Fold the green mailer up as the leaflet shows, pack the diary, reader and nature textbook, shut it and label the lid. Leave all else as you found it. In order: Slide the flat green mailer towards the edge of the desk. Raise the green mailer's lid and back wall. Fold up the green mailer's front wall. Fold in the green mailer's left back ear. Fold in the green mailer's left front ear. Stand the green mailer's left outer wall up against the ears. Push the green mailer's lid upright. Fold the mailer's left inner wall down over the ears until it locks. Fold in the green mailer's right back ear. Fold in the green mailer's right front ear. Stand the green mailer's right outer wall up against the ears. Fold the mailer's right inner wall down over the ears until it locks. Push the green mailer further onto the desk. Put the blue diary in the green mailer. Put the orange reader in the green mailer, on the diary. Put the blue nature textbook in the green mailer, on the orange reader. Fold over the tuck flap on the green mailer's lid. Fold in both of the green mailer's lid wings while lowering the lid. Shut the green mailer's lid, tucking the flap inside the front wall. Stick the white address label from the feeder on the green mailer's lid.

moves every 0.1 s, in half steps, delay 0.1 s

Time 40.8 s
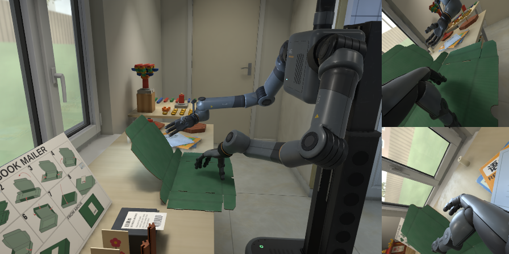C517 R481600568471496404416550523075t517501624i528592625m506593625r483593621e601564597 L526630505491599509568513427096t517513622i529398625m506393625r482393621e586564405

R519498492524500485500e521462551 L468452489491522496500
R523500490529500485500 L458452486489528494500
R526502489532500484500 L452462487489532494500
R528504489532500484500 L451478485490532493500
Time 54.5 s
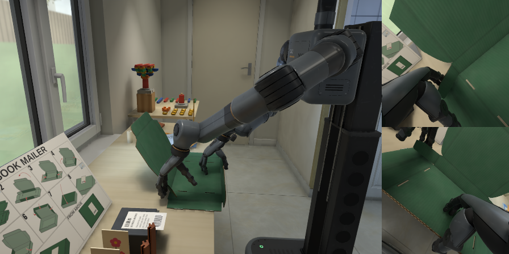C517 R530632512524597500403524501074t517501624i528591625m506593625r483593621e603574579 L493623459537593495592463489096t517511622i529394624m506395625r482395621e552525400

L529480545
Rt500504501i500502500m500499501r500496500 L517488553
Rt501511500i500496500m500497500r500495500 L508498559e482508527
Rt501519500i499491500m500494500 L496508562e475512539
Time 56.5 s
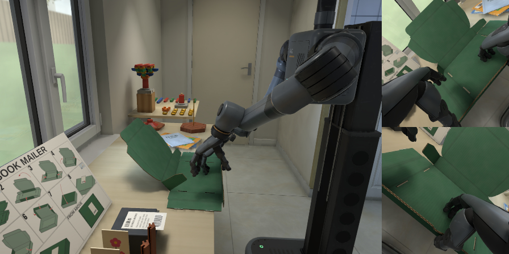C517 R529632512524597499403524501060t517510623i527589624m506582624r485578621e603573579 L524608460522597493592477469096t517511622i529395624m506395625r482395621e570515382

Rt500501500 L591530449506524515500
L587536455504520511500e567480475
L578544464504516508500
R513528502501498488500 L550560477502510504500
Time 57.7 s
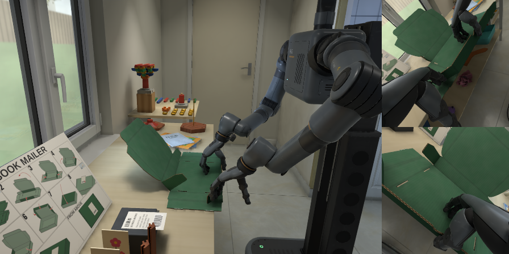C517 R529632512524597499403524501061t517509624i527589624m506582624r485578621e603574579 L537628451508600495585491449096t517511622i529395624m506396625r482395621e583522377

L473498555e466524522
L490498560e469528524
L504500561e475530523
L522502557e484532521
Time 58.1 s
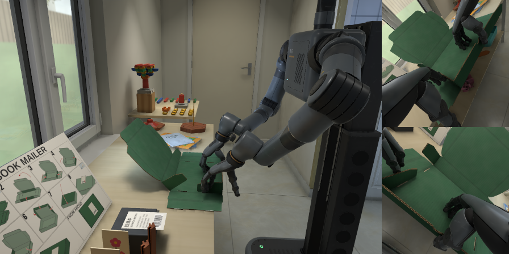C517 R529632512524597499403524501061t517509624i527589624m506582624r485578621e603574579 L531628462508600495585491449096t517511622i529396624m506395625r482395621e575527382

L533502550e493532520
L538504539e503526510
L535504524e506518505
L504496501
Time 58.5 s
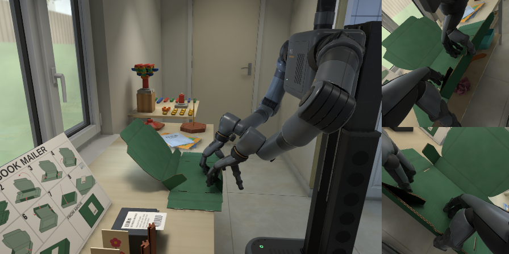C517 R529632512524597498403524501061t517509624i527589624m506582624r485578621e603574579 L538628473508600495586491449096t517511622i529395624m506395625r482395621e573534386

L471484478
L457460465
L458440463
L472438471
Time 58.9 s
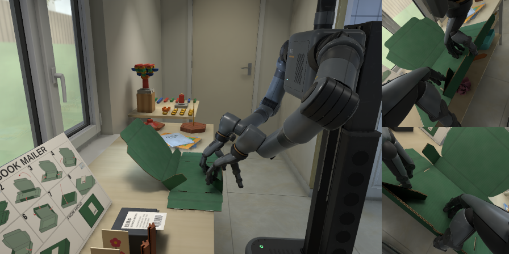C517 R529632512524597498403524501061t517508624i527589624m506582624r485578621e603574579 L535624470508600495585491449096t517511622i529395624m506395625r482395621e573529384

L486448479
L491470488
L495492496
hold
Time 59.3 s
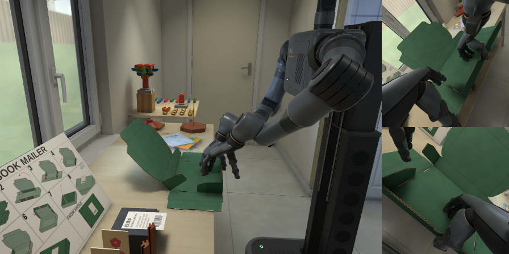C517 R529632512524597498403524501061t517508624i527589624m506582624r485578621e603574579 L531612465508600495585491449096t517511622i529395624m506395625r482395621e575519380

hold
hold
hold
L496504499
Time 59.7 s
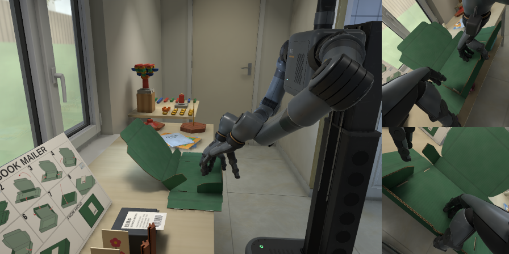C517 R529632512524597498403524501061t517508624i527589624m506582624r485578621e603574579 L531613465508600495585491449096t517511622i529395624m506395625r482395621e575519380

hold
hold
hold
L500504497507506500500t500495501i499508501m500505500r501506500
L502508494513514500500t500490501i499514501m500511500r501512500
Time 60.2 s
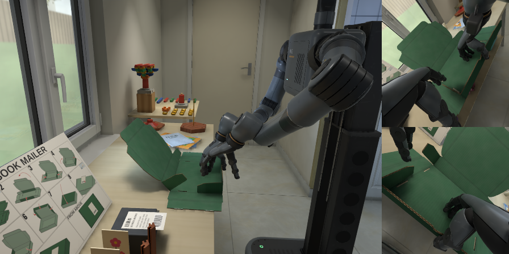C517 R529632512524597498403524501061t517508624i527589624m506582624r485578621e603574579 L531613465508600495585491449096t517511622i529395624m506395625r482395621e575519380

L504512491517520500500t500489501i499513500m500511500r501512500
L506514489524524501500t500487500i499510500m500512500r501512500
L508516489526524502500t500489500i499511500m500512500r501512500
L507516490528524503500t500488500i499512500m500512500r501512500
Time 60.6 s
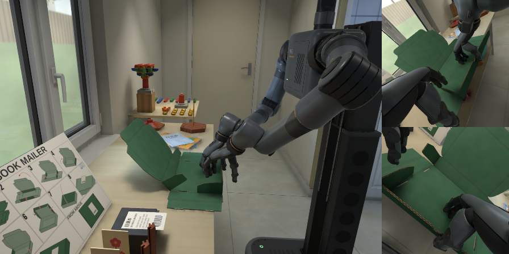C517 R529632512524597498403524501061t517508624i527589624m506582624r485578621e603574579 L532615464507599507577499437074t517499624i527410625m506407625r483408621e580518378

L507516490529522505500t500488500i499511500m500512500r501512500
L508516489532518507500t500489500i500505500m500507500r500505500
L507518488533514510500t500497500i500504500m500505500r500505500
L507518488532510511500t500498500m500504500
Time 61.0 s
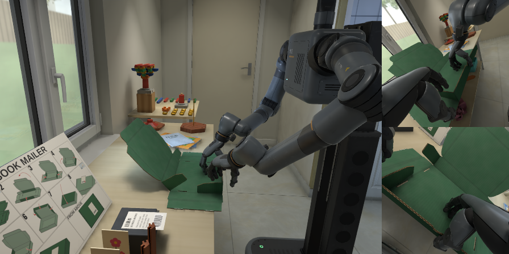C517 R529632512524597498403524501061t517508624i527589624m506582624r485578621e603574579 L534618463506596528565518426046t517485624i526423625m506421625r485422621e591525376

L508518489532506514500t500499500i500503500m500502500
L508518489532502514500t501488498i499508499m500504499
L508518489531498516500t500499500i500501500m500501500
L509518492530496517500t500501500i500498500
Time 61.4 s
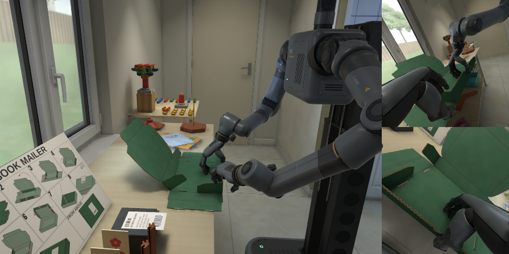C517 R529632512524597498403524501061t517508624i527589624m506582624r485578621e603574579 L536621461498586550558542430039t517481624i526427625m506425625r485424621e606539378

L510520493528490519500
L509518492526486519500t500502500
L510518493523482520500
L510518493520480520500
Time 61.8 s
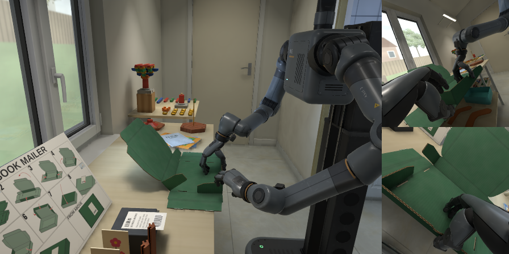C517 R529632512524597498403524501061t517508624i527589624m506582624r485578621e603574579 L538624459482572567555564445040t517482623i526425625m506425625r485424621e617550385

L511518496516476519500
L511516496512472517500
L511516496510472517500
L510516497508472516500
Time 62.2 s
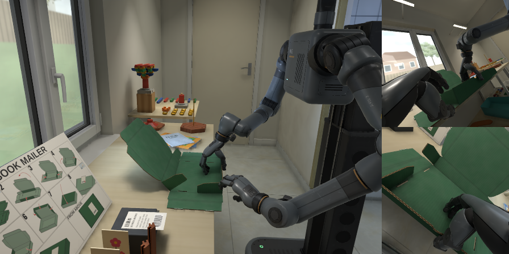C517 R529632512524597499403524501061t517508624i527589624m506582624r485578621e603574579 L540627458460559570552578464040t517482623i526425625m506425625r485424621e628558395

L508516499505468514500
L508516499500466513500
L508514499498466513500
L508512499497466510500
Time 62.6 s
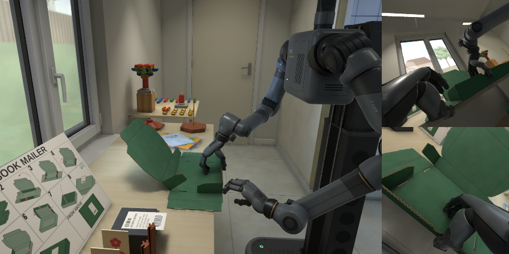C517 R529632512524597499403524501061t517508624i527589624m506582624r485578621e603574579 L541630457438551560549585479040t517482623i526425625m506425625r485424621e638564407

L508512499494466508500
L508512499490466507500
L507512500488466506500
L506514502489466504500
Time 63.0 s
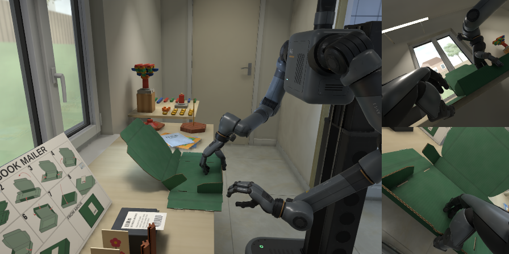C517 R529632512524597499403524501061t517508624i527589624m506582624r485578621e603574579 L543632456420548536547588488040t517482623i526425625m506425625r485424621e649566425

L503522502490470503500
L500532503493478502500e492512534
L493550502496488502500e462522501
L487566500e438528486
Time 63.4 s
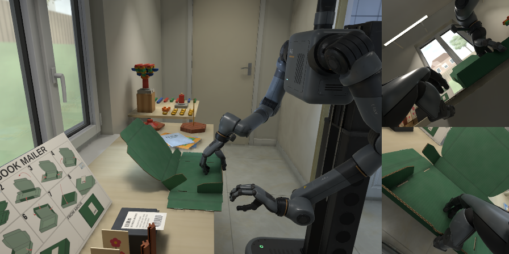C517 R529632512524597498403524501061t517508624i527589624m506582624r485578621e603574579 L544637456413547517546588492040t517482623i526425625m506425625r485424621e649568433

L477564500e430528487
L469552501e434526501
L458532503e446520509
L451514505e458512509
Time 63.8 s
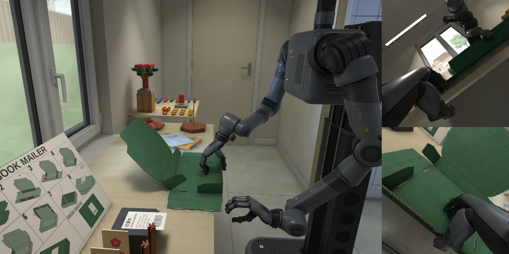C517 R529632512524597499403524501061t517508624i527589624m506582624r485578621e603574579 L539651456413546515546589492040t517482623i526425625m506425625r485424621e632575432

L458490503e490502500
L473468502e520492490
L484456501500502497500m500498500
L487452500498508493500
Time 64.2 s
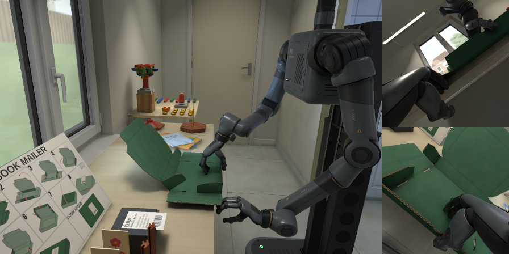C517 R529632511524597498403524501061t517508624i527589624m506582624r485578621e603574579 L532647457413547515546588492038t517482623i526426625m506428625r485424621e633575431

L488460499497520490500m500496500e532480461
L488468499496530489500i500495500m500499500
L488474499495532486500i501494500
L487476500495534484500i501494500
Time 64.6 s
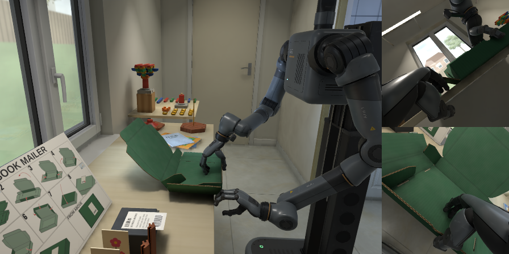C517 R529632511524597498403524501061t517508624i527589624m506582624r485578621e603574579 L531641456419552525550585483039t517482623i526429624m506424625r485424621e637572424

L489476504494534485500i501494500
L488474509494532485500
L486474512490532483500
L484478515488530483500
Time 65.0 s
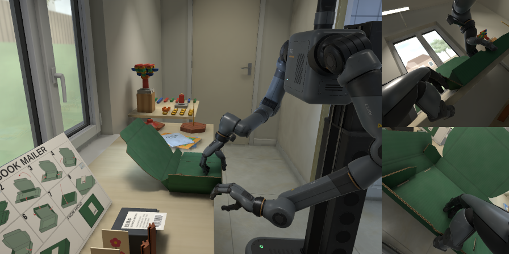C517 R529632511524597498403524501061t517508624i527589624m506582624r485578621e603574579 L529636458434562541553578467041t517482623i526424624m506425625r485424621e633566408

L484482515486528485500
L482482517486528485500i500498501
L483478520486528485500
L484472518487526488500i500498501
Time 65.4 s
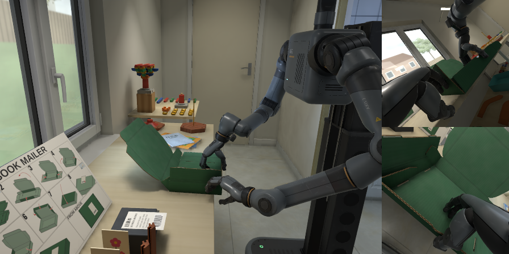C517 R529632511524597498403524501061t517508624i527589624m506582624r485578621e603574579 L527632461452574547552567447041t517482623i526424624m506425625r485424621e623559395

L486460512487526490500
L487448508490526493500
L484448508494526495500i501491501
L480456510494528495500
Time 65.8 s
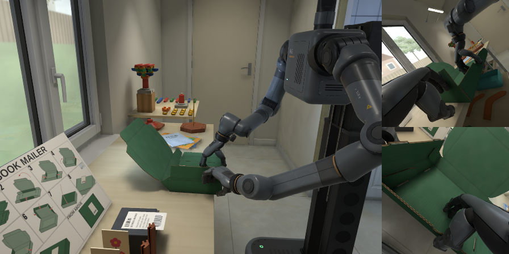C517 R529632511524597499403524501061t517508624i527589624m506582624r485578621e603574579 L524622463469582548544557430039t517482623i526429625m506425625r485424621e606545382

L477474518495530496500i501492500
L475494526495530496500i501492500
L476506532495532496500
L477510533495532496500i501491501
